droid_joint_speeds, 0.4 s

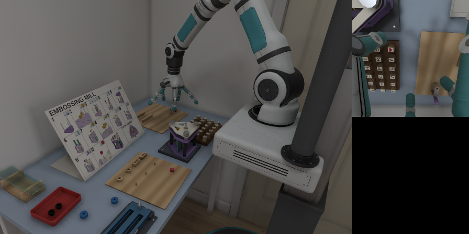R joints 17 30 109 0 41 32, 546 -144 181, 0 0 -100, 66 -75 0, 108, tips 0 -66 147, 110 -36 131, 36 49 147, -35 48 147, -112 -37 129. Torso joints 721. Base. Camera -65 792 686, 47 -75 -46, -83 -55 5

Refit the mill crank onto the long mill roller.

[0.20, 0.38, -0.58, 0.00, 0.22, -1.19, 0.52, 0.000, 0.025, 0.000, 0.000, 0.000, 0.000, -0.021, -0.029, 0.000, 0.021, -0.029, 0.000, 0.000, 0.000, 0.000, 0.000, 0.000, 0.000, 0.000]
